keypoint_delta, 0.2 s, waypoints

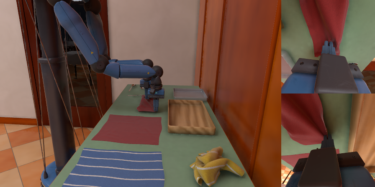R 89 444 1147, 0 100 0, 99 0 -13, 2. L 44 430 1332, 0 100 0, -96 0 27, 4. Base. Camera 468, 0 29 96, 100 1 0

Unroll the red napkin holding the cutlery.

R496499499497500502506500501 L500490503500501501500501502 B500500500
